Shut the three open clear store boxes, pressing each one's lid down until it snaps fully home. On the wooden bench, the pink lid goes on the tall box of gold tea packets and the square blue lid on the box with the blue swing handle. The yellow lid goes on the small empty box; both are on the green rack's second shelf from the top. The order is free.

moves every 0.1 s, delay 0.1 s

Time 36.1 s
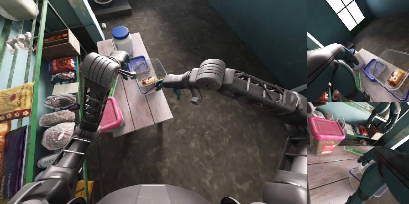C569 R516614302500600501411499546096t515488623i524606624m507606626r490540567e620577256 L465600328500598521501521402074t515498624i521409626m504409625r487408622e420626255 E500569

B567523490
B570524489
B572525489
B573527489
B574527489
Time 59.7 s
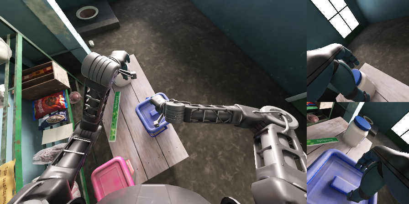C569 R502644293500600501448500585070t515504625i523590627m506587626r490538582e606596263 L465600328500598521501521402074t515498624i521409626m504409625r487408622e421626255 E500569

Rm498515499r498564528
Rt500495499
Rr500519498
Rr500506499
R501497502501501500500t500511501i500489501m500488500r500489500 L501499500t500487500i500511500m500512500r500512500
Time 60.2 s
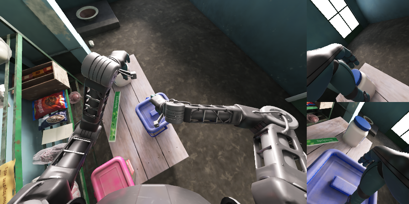C569 R502644293500600501448500585096t515488623i521606624m504606625r487605622e606596263 L465600328500598521501521402074t515498624i521409626m504409625r487408622e421626255 E500569

R503491505502502500500r500489500 L502498500501500500500
R507480511504505501500t500514501i500487500m500488500r500490499 L503495499502500500500t500487500i500511500m500512500r500511500
R510468518506508502500t500512500i500489500m500488500r500490499 L505492499504500500500t500497500i500501500m500501500r500505500
R513459523509510503500t500512500i500488500m500488500r500489500 L507489499505500500500t501486498i500507499m500504499r500504500
R514454525510511503500t500511500i500488500m500488500r500487500 L508488499505500500500t500498500i500503500m500501500r500502500
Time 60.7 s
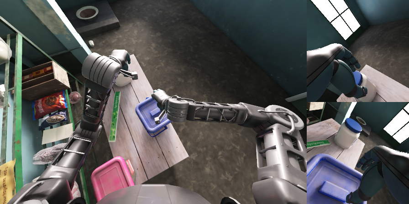C569 R505634299499600507455493589067t515506625i521587626m504588625r488590621e608594263 L467597328500597525500525403049t515484624i521420626m504421625r487422622e421626256 E500569

R515453526510512503500t500501500i499500500m500499500r500493500e505481503 L508488499505500500500t501486498i500511499m500507499
R515452526510513503500t500510499i500496499m500497499r500494500 L508488498505500500500t500505501i500499500m500501500
R515453526510513503500t500503500i500496500m500495500r500496500 L508488498505500500500i500498500
R514453526510512502500t500504500i500495500m500495500 L508488499505500500500m500498501
R514453526510512502500t500501500i500499500m500499500 L508488499505500500500
